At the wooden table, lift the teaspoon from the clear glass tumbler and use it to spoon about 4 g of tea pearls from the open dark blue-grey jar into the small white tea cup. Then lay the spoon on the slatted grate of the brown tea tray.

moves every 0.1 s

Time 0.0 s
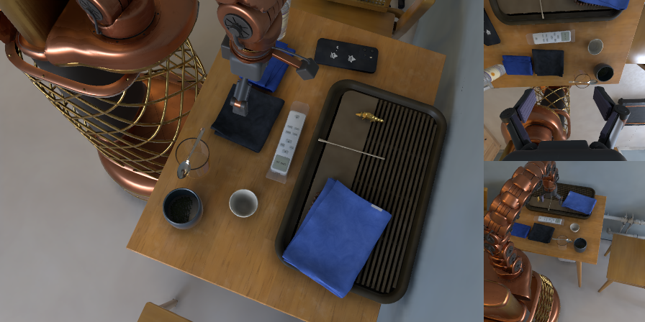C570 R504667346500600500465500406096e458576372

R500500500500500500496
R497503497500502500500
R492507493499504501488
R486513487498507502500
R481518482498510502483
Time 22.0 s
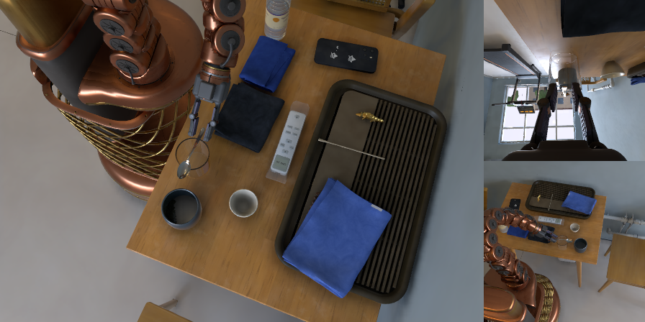C570 R475724349474564427594500466026e468638425

R501500500
R501501500501500500474
R500501500
hold
hold
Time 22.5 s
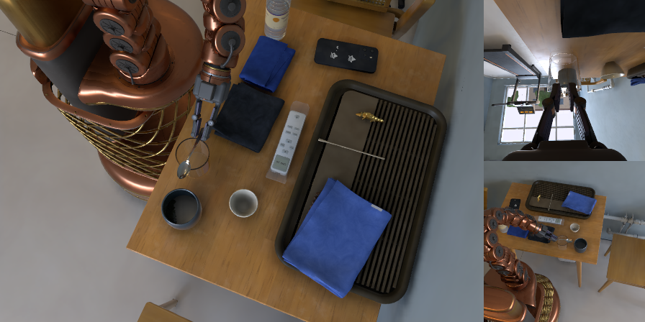C570 R476724349474564428594500466010e468637424

hold
hold
hold
hold
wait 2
R500492500
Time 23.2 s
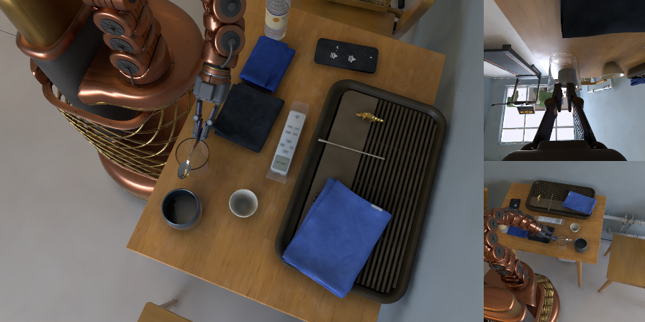C570 R476724349474564428594500466008e468637424

R500484499500501499500
R503481494502505498500
R507482488504509497500
R510487483506512494500
R511493480506515493500
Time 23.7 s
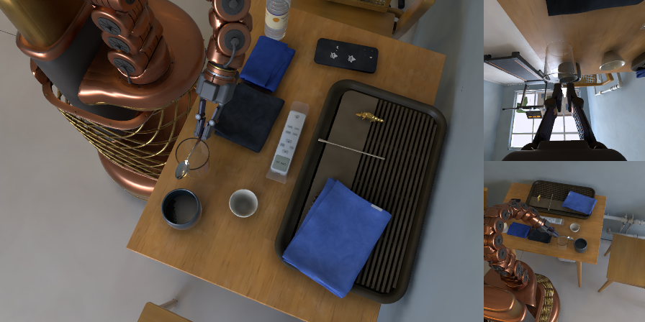C570 R478716345470571436589498455008e465630413

R513496477507516493500
R512496477507516493500
R511496478507515493500
R512496479507515493500
R513496478507516492500
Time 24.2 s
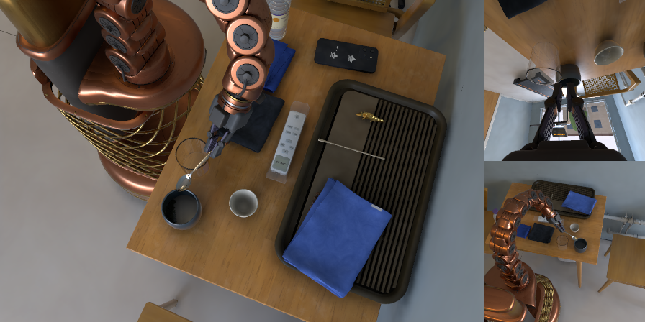C570 R485713333464583458572496431008e469627390

R513496478507516493500
R512496478507516493500
R513495479507516493500
R513496478507516493500
R513497478507516493500
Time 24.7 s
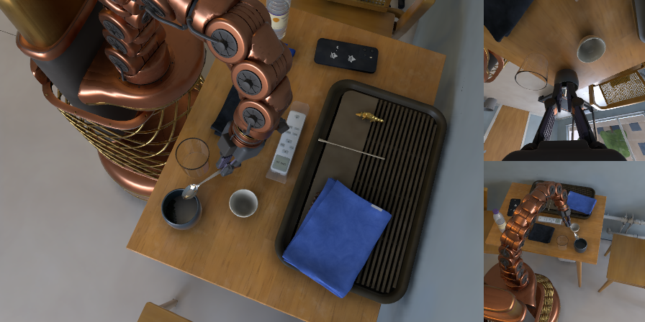C570 R492710322466592482548500412008e472629369

R512501480507515493500
R511504483506513494500
R507508490503507497500
R502510497
R500508501
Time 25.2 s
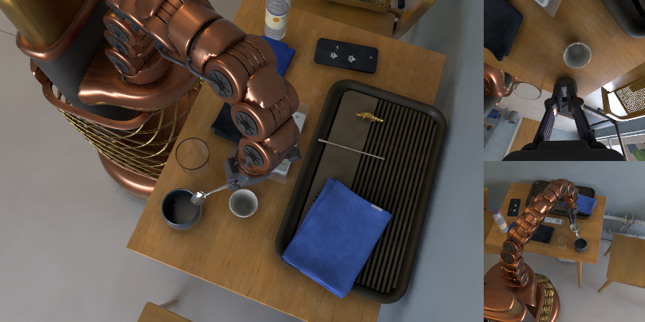C570 R496713315472596496532505405008e476635358

R500504499500501499500
R501501499
hold
hold
hold
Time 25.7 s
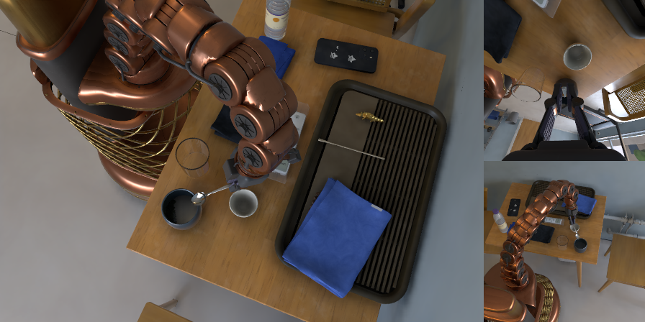C570 R496714315472596496531505405008e475635358

R494500496500502498500
R486501492501505496500
R477502488502508493500
R473503486502509490500
R473508488502507487500
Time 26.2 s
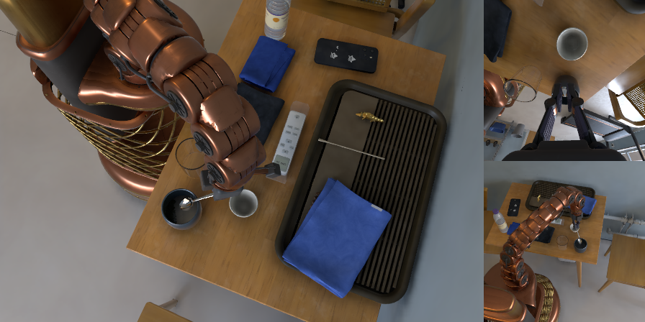C570 R488715310482598501521504402008e463635353

R478513493502504485500
R486516497502501487500
R492515500502500491500
R496514500500500498500
R498512500499500505500
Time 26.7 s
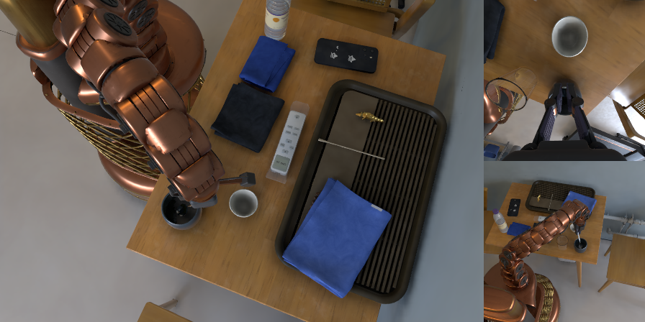C570 R480723308499600504519504402008e445639348

R499509501499500508500
R499505501499500507500
R496502500
R494501499
R494500499
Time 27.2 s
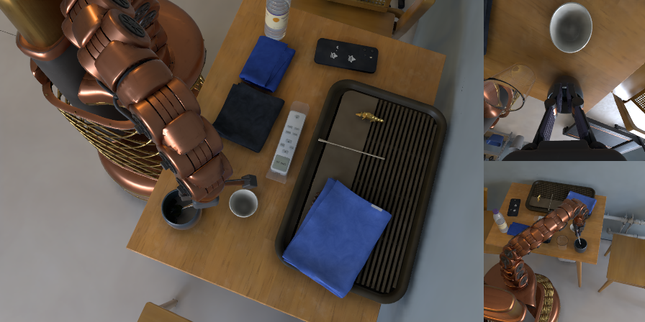C570 R479726308492600502518504402008e450639348

R495500499
R496500499
hold
R501501500500500503500
R503502501499500506500
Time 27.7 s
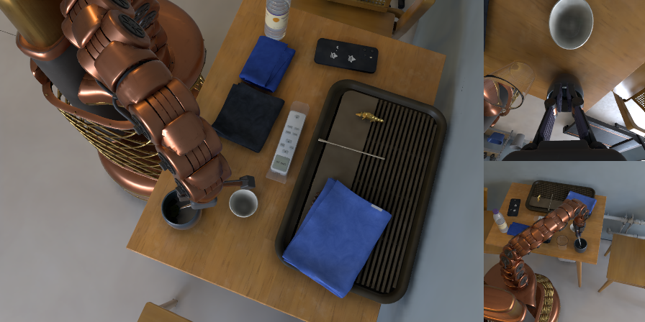C570 R478726308489599503518505402008e450639348

R506504501498500510500
R508504501498500513500
R509503501498500515500
R509502501498500516500
R509502502498500516500
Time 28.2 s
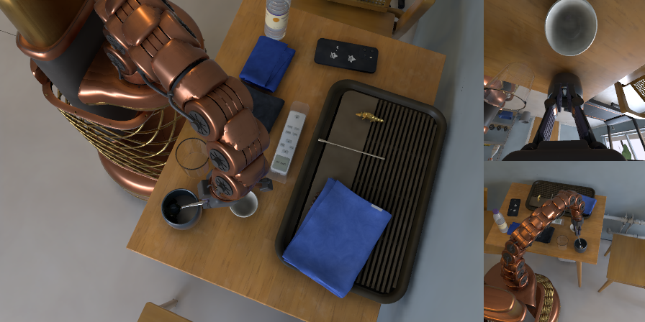C570 R482727308464593499517505402008e469641349

R510504502498499516500
R510505501497499517500
R510504501497500517500
R511502502498500516500
R512500502498500516500
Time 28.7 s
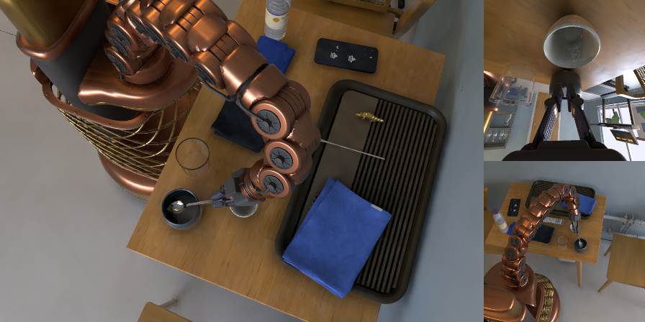C570 R487729309438579495516506401008e493650352

R512498503498499515500
R515499504498496513500
R523499510498491508500
R533500515499486503500
R537500518500485500500
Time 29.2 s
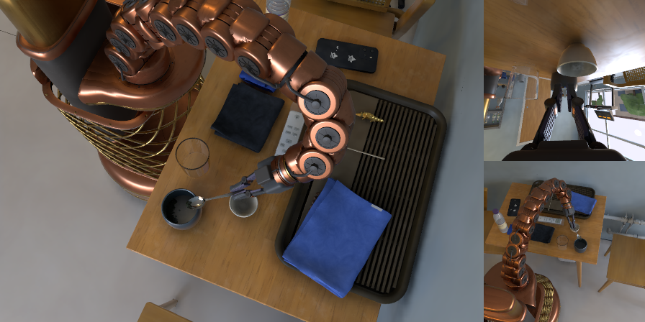C570 R500728315429568482530506405008e510657361

R537500518500484500500
R537501519500484500500
R536500518501485499500
R533501512502490496500
R528501505504495494500
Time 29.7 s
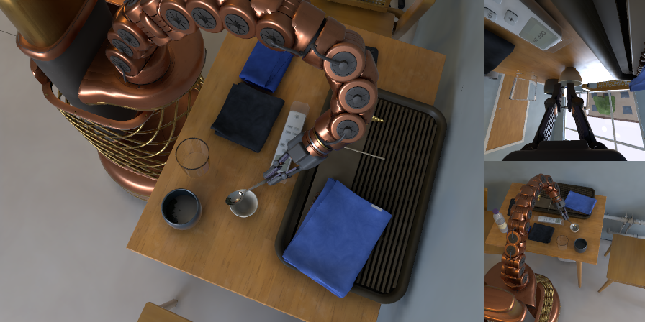C570 R519729323437570467551506414008e518657376

R521502501504498494500
R513501500502500495500
R506500499501500496500
R503500499
R501500500
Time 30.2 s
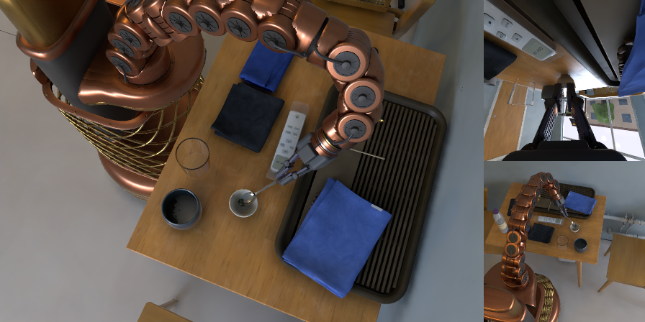C570 R524729323442575469553506415008e519657375

hold
hold
hold
hold
R500499499498501496500
R500497498494503492500
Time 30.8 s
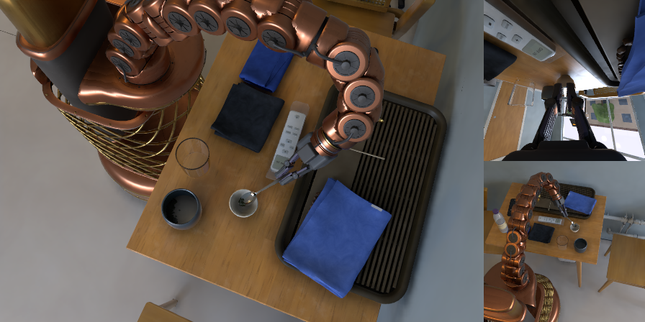C570 R524729323443576468553504415008e518656375

R500494497490505485500
R500493497486506480500
R499491497484506476500
R499490496483507474500
R497488497483510474500
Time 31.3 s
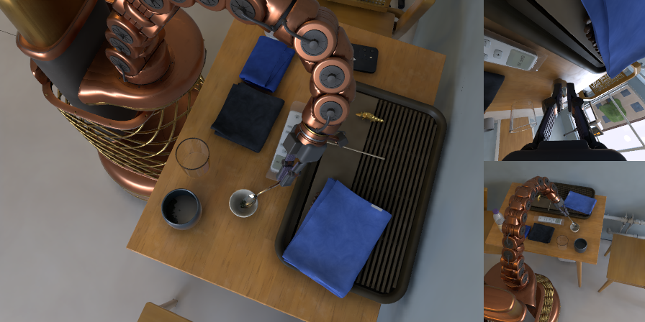C570 R524726321469582452537464414008e504644383

R495487498484512474500
R494487499484513475500
R493487499484514475500
R492489498485516476500
R491490498486517477500
